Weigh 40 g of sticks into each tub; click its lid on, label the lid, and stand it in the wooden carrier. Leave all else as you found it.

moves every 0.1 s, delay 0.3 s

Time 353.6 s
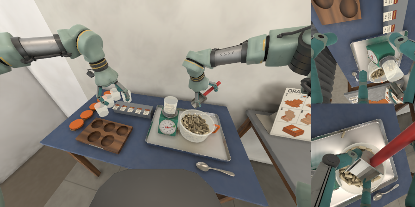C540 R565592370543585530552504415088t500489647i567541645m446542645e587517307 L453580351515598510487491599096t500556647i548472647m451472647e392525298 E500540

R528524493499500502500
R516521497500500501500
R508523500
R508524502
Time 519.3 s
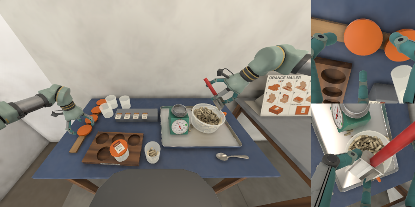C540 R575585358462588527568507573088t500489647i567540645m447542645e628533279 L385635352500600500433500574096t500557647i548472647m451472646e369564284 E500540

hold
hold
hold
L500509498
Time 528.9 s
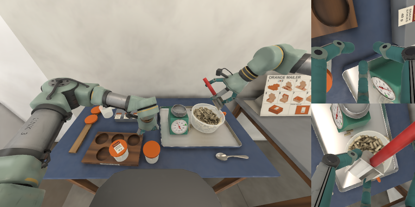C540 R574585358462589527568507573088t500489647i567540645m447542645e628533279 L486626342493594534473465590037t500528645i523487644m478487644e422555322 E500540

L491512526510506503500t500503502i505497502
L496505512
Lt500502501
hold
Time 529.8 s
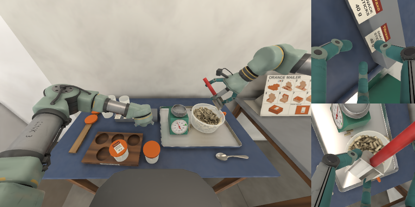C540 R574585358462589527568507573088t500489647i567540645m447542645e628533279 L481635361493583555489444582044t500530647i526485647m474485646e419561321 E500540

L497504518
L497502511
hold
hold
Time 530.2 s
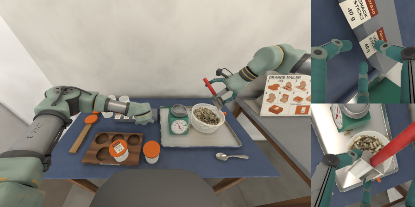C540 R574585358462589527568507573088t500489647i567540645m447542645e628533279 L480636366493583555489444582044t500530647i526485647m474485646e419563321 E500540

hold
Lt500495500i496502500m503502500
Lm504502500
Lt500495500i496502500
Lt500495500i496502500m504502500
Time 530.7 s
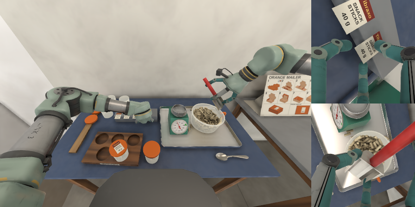C540 R574585358462589527568507573088t500489647i567540645m447542645e628533279 L480637369493583555489444582044t500530647i526485647m474485646e419564321 E500540

Lt500495500i496502500m504502500
Lt500495500i496502500
Lt500495500i496503500m504502500
Lt500495500i496503500m504502500
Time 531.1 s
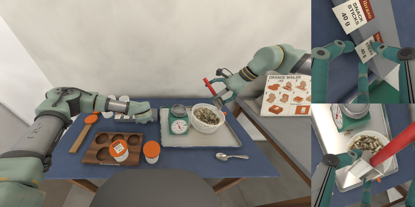C540 R574585358462589527568507573088t500489647i567540645m447542645e628533279 L480637369493583555489444582034t500524647i522487647m478487646e419564321 E500540

Lt500495500i496503500m504502500
Lt500495500i495502500m504502500
Lt500500499i495502500m504502500
Lt500501499i495502500m504502500
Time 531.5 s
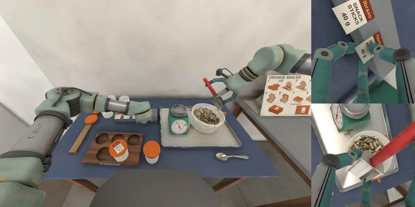C540 R574585358462589527568507573088t500489647i567540645m447542645e628533279 L480637369493583555489444582023t500518647i518490647m482490646e419564321 E500540

Li495503500m504503500
Li496503500m504503500
Lm504503500
Lt500495498i493504496m506504496
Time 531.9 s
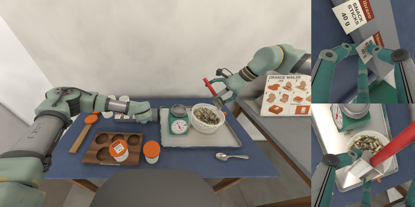C540 R574585358462589527568507573088t500489647i567540645m447542645e628533279 L480637369493583555489444582015t500516646i512492647m487492646e419564321 E500540

hold
Lt500494498i494503496m505503497
hold
L500495499m503501499
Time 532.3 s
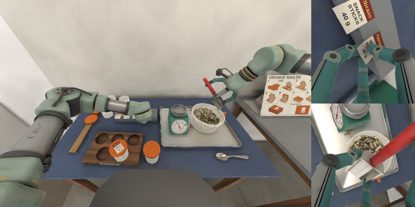C540 R574585358462589527568507573088t500489647i567540645m447542645e628533279 L480637369493583555489444582008t500517646i508496646m491495646e419564321 E500540

L500490498
L500483498m504501498
L499477498t500497499i495502498m505502498
L500467496t500496499i494503497m506502497
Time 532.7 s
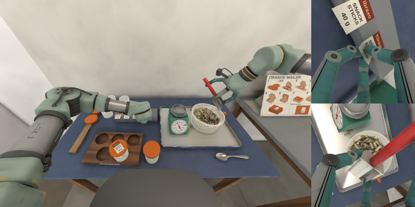C540 R574585358462589527568507573088t500489647i567540645m447542645e628533279 L480636369493583555489444582002t500513645i506497644m493497644e419564321 E500540

L501459492500499500500t500496498i492504496m507503496
L506460477500491500500t500495498i491504495m508504495e514468502
L511467459500481500500t500494497i490505494m510504494e528465504
L517477441500472500500t500493497i489505494m510505494e550463506
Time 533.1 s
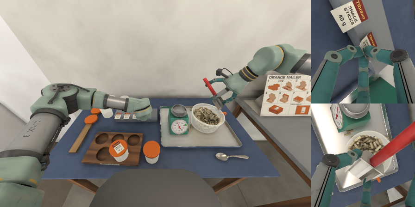C540 R574585358462589527568507573088t500489647i567540645m447542645e628533279 L480630368493583555489444582001t500511645i506498645m493497645e419559321 E500540

L520484431500467501500i488506493m511505494e561471506
L521488426500465501500t500492496i487506492m512506493e567480504
L521490424500464501500t500491496i486507491m514506492e565493503
L520491423500464501500t500490495i485508490m515507491e565496499
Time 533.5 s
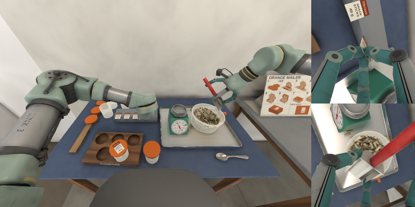C540 R574585358462589527568507573088t500489647i567540645m447542645e628533279 L483618357484583554475444579000t500510644i505498644m493498644e426547321 E500540

L520491425500465501500t500489494i484508489m516508490e563498496
L518492432500468501500t500488494i483509488m517508489
L515492443500473501500t500488493i482509487m518509488
L509495463500483500500t500487493i481510486m518509487
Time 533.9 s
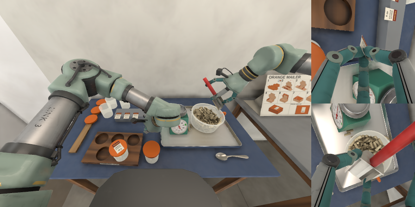C540 R574585358462589527568507573088t500489647i567540645m447542645e628533279 L490615332464582543446443562000t500510645i505498645m494498644e447542323 E500540

L504497481i482510487m518509488
L500499494500497500500t500488494i482509488m517508489
Lt500489494i483509488m516508489
Li484508489
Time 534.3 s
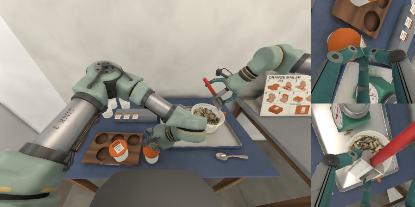C540 R573585358462589527568507573088t500489647i567540645m447542645e627533279 L495612312451582530430442542000t500510645i505498645m494498644e463543321 E500540

L500500499t500490495i485508490m514507491
L500507499t500491495i486507491
L500515500499500499500m513506491
L500521500498500496500t500492495m513506492
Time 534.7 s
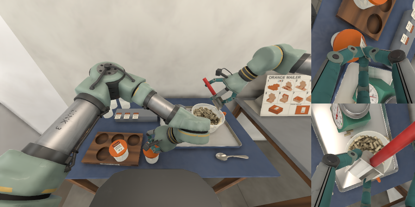C540 R573585358462589527568507573088t500489647i567540645m447542645e628533279 L495612311450582528429442540000t500509645i505498645m494498645e464543321 E500540

L500521500495500492500i487507491
L499517499491500483500t500492496i487506492
L499513499486500475500
L497509500483500469500t500491495i485507490m514507491
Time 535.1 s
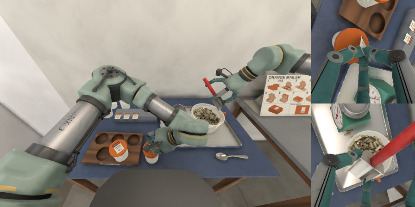C540 R573585358462589527568507573088t500489647i567540645m447542645e627533279 L496617311451583527428443540000t500510645i505498645m494498645e463547322 E500540

L496506500482500467500t500490495
L495503501482500467500i486507491
L495502501482500467500t500491495
L496502501482500468500m513506492
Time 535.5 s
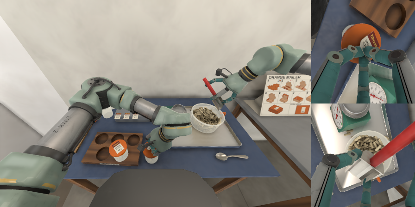C540 R573585358462589527568507573088t500489647i567540645m447542645e627533279 L496622311472595515417469546000t500510645i505498645m494498645e447558325 E500540

L496504501483500469500
L496506501487500476500
L497508500492500484500t500492496i487507492
L498507499
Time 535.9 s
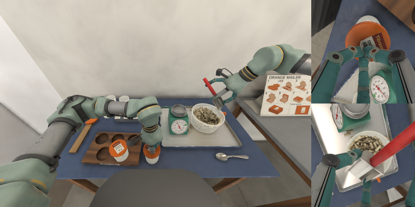C540 R574585358462589527568507573088t500489647i567540645m447542645e628533279 L497624310511599494413513549000t500510645i505498645m494498645e421576320 E500540

Lt500492496i487508491m514507491
L500505498i486508491
hold
hold
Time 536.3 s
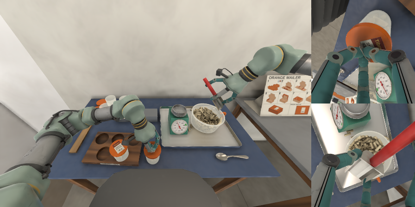C540 R574585358462589527568507573088t500489647i567540645m447542645e628533279 L497625311533593482419538546000t500508644i504497645m493497645e410588313 E500540

Lt500506505i503499500m497498500
Lt500509507i509496500m492495500
Lt500512508m491495500
Lt500517509i511499500m490496500
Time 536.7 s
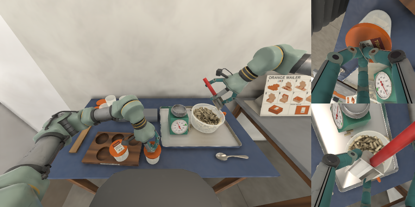C540 R574585358462589527568507573088t500489647i567540645m447542645e628533279 L496625311534592482420538546000t500508643i504497645m493496645e409588313 E500540

Lt500524509i513502499m490497499
Lt500530509i514505498m488495500
Lt500529508i515506498m486493502
Lt500527507i517506499m485491502
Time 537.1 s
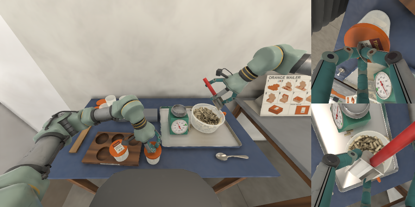C540 R574585358462589527568507573088t500489647i567540645m447542645e628533279 L496625311534592482420538546006t500505645i508491644m485491645e409588313 E500540

Lt500527507i520502503m485490502
hold
Lt500501503i514481506m490493500
Lt500500503i511480503m493496499
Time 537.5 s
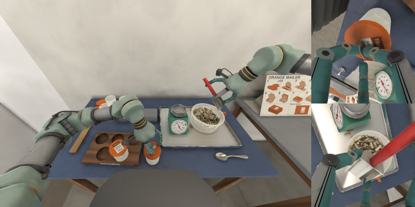C540 R574585359462589527568507573088t500489647i567540645m447542645e628533280 L497625311534592482420538546023t500509645i515496642m471484647e409588313 E500540

Lt500499504i510483501
Lt500505506i510490499
Lt500513508i507495499
L501499496501500504500t500522508
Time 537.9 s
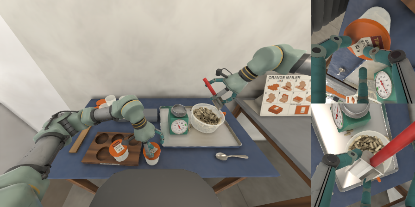C540 R574585359462589527568507573088t500489647i567540645m447542645e628533279 L496625311534592482420538546045t500506644i534484648m458476647e409588313 E500540

L502493496504500509500t500524507i502499500
L504489493505500511500t500520504
L506488489t500518502
L509493486t500511499
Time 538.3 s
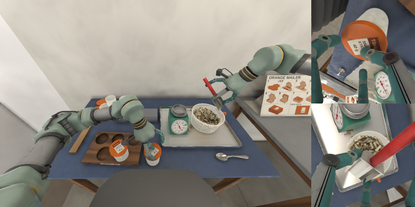C540 R574585358462589527568507573088t500489647i567540645m447542645e628533279 L497625311534593482419538546054t500504646i543475647m456475646e409588313 E500540

L512498486t500497498
L511506490t500490498
L505512494t500488499
L500512498t500491499
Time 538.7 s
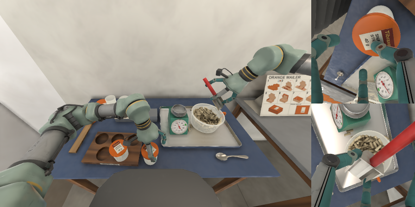C540 R574585358462589527568507573088t500489647i567540645m447542645e628533279 L498622308525596486416528547068t500525649i544474647m456475646e415582317 E500540

Lt500495500
L497498500t500500502
L497488501t500506505
L486486507t500511506
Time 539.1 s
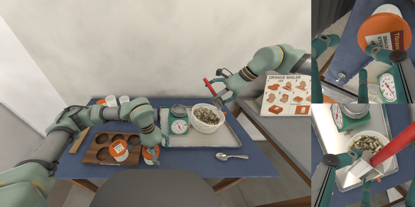C540 R574585358462589527568507573088t500489647i567540645m447542645e628533279 L501625306524596487416528547059t500510645i544474647m456475646e418584317 E500540

L471491515t500508503
L468502516t500501499
L481511508t500497497
L496513500t500496497
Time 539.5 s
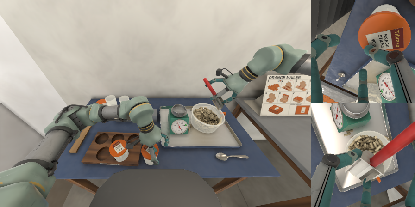C540 R574585358462589527568507573088t500489647i567540645m447542645e628533279 L500623307524596486416528547060t500513649i544474647m456475646e417583317 E500540

hold
L503499498t500501501
L501489498t500505504
L500486499t500508505
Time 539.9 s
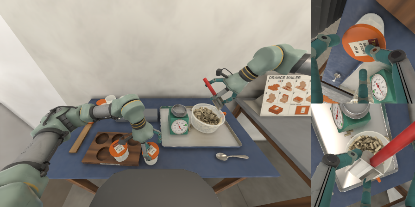C540 R574585358463589527568507573088t500489647i567540645m447542645e629533279 L493625311525596486416528547059t500511646i544474647m456475646e410583315 E500540

R498498499 L499488499
Lt500500499
Lt500497498
Lt500496498
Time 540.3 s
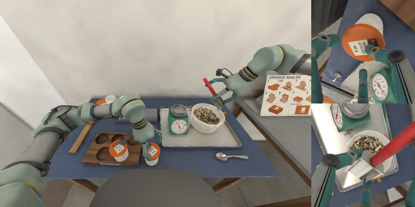C540 R574585358462589527568507573088t500489647i567540645m447542645e628533279 L493623311524596486416528547061t500513648i544474647m456475646e410582315 E500540

Lt500500499i496502500m504502500
L501496498502500503500t500528499i491505500m509505500
L503491497505500509500t500536500i499501500m501501500
L505492495509500516500t500534500i508496500m492496500
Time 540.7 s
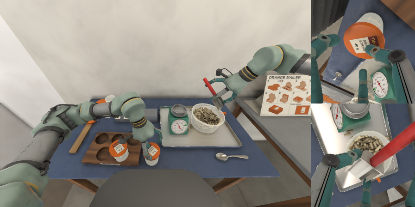C540 R574585358462589527568507573088t500489647i567540645m447542645e628533279 L493621311524596486416528547060t500513647i544474647m456475646e410581315 E500540

L507498494512500520500t500523499
L506503494510500518500
L503503496507500511500m497498500
hold
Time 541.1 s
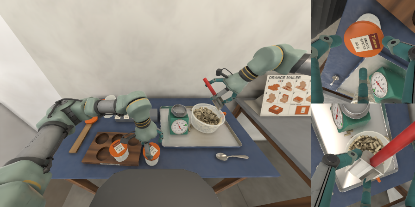C540 R574585358462589527568507573088t500489647i567540645m447542645e628533279 L494620310513599492414515548083t500547647i544475647m456475647e416576318 E500540

hold
hold
L499501499
L499514498499500500500
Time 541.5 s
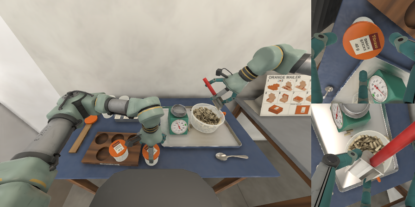C540 R573585358462589527568507573088t500489647i567540645m447542645e627533279 L495621309500600500413500549096t500556646i549472647m451472647e426569322 E500540

L498526498
L497525498
hold
hold
